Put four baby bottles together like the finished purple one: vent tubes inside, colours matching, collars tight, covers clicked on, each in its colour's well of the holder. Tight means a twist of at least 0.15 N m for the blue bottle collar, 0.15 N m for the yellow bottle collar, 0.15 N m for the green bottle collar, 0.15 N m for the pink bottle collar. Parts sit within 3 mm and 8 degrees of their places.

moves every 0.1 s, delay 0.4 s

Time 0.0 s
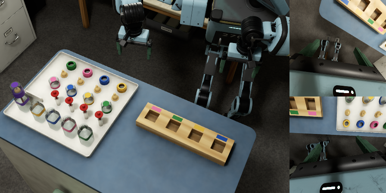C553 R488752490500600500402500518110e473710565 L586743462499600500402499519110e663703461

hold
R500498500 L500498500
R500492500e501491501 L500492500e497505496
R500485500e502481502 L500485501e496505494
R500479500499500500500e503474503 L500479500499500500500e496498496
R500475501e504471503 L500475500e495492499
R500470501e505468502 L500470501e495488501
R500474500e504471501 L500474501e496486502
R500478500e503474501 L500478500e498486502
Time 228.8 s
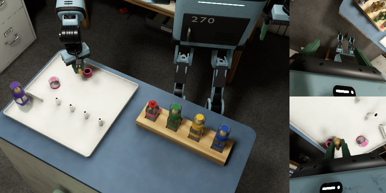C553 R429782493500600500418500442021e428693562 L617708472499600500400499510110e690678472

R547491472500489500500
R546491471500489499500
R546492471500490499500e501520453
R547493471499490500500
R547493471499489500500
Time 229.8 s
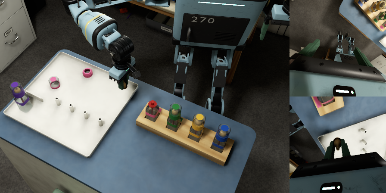C553 R478771466500600500446500416021e428712521 L617708472499600500400499510110e690678472

R526502485500490500500e518503474
R513501492
R503500498499498500500
hold
R500500500
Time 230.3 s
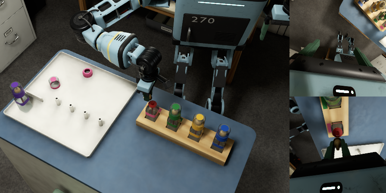C553 R503771452500600500465500406021e441721495 L617708472499600500400499510110e690678472

R500501499
R500507499
R499514500
R500515500
R500512500
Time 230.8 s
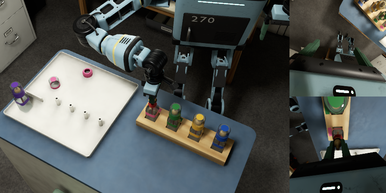C553 R508771449500600500472500404021e444720491 L617708472499600500400499510110e690678472

R500511501
R499508501501500500500
hold
hold
R500500500500500500517
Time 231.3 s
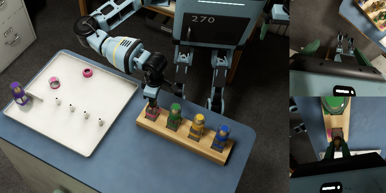C553 R508775449500600499471499404022e444722492 L617708472499600500400499510110e690678472

hold
hold
hold
R500497500
R500482500
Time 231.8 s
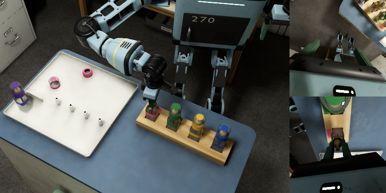C553 R508777449500600500471500404030e444723492 L617708472499600500400499510110e690678472

R498467501500499500522
R487468511500494500500
R473478523500488500500
R465492530500486500500
R461503533501485500500
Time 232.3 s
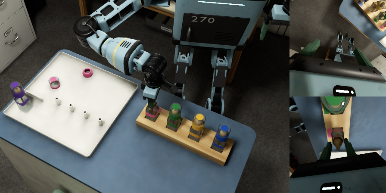C553 R508774449500600500471500404040e444722492 L617708472499600500400499510110e690678472

R460510534501485500500
R461513533500485500500
R462515533500485500500
R462516533501486501500
R462517533501486501500
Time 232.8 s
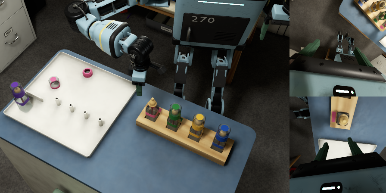C553 R493765461500600500492500400062e433715508 L617708472499600500400499510110e690678472

R462519532500485500500
R462520533500485500500
R463520532500485500500e505480542
R463520532501485500500
R463521531501485500500
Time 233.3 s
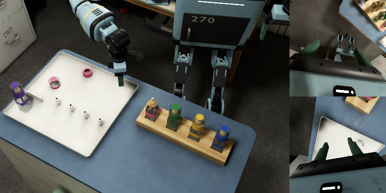C553 R472773478500600500519500402062e425706538 L617708472499600500400499510110e690678472

R464523531500485501500
R465524531500485501500
R465524531501485500500
R467524530501485500500e504494510
R474520524500485500500e503498507
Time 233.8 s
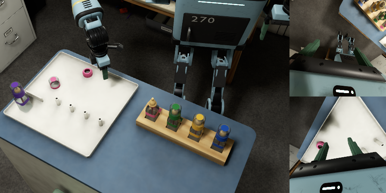C553 R453783493501600500544500410062e427695559 L617708472499600500400499510110e690678472

R482514516500486500500
R491507508500492500500
R497502502
hold
hold
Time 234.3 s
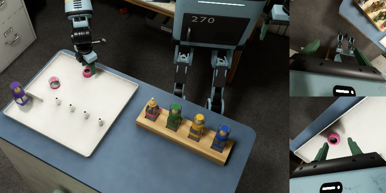C553 R432797509500600500569500428062e430690566 L617708472499600500400499510110e690678472

R502510499
R503520499500499500500
R502519499
R500513500
R500507500
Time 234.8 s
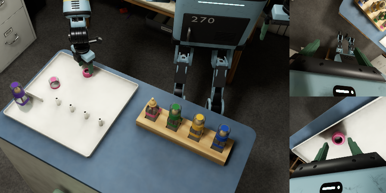C553 R430800511500600500574500433062e430690566 L617708472499600500400499510110e690678472

hold
hold
R500499500500500500478
hold
hold
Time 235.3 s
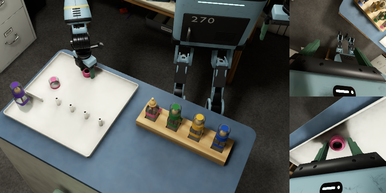C553 R431807511500600500574500433062e428694561 L617708472499600500400499510110e690678472

hold
R500498500
R500484500500499500492
R502468498500496500500
R510459492500490500500e508486518
R518458484500485500500e506491513
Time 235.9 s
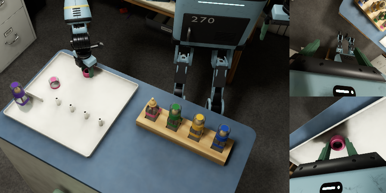C553 R431807511500600500574500433045e428694561 L617708472499600500400499510110e690678472

R525463477501482500500e501497503
R531469473501481499500e497504494
R534473470500481499500
R536476469500482500500
R537479468500482500500
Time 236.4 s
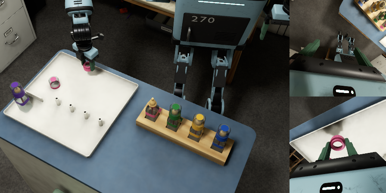C553 R435790508500600500583500444045e431688568 L617708472499600500400499510110e690678472

R537481467500482499500
R538483467500482499500
R538485467500482500500
R538487466500482500500
R539488466500482500500
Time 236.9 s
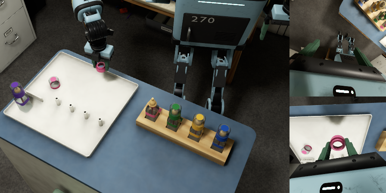C553 R454776493499600500597501477045e428693559 L617708472499600500400499510110e690678472

R540490466500482500500
R540491466500482500500e510522441
R540493466500482500500
R540495466500481500500
R540497466500481499500
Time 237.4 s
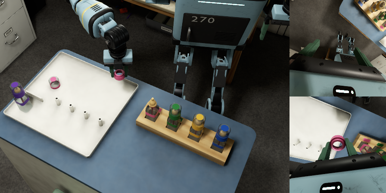C553 R475767475500600500599500512045e425708534 L617708472499600500400499510110e690678472

R538500468500482499500
R531502474500482500500
R522502481500483500500
R511501490499490500500
R503501497499497500500
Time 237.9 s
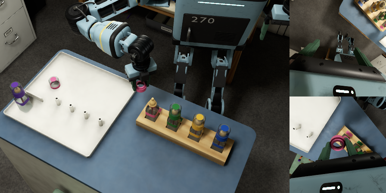C553 R498764458500600500589500546045e436719502 L617708472499600500400499510110e690678472

hold
hold
R500509500
R499519500
R499523500
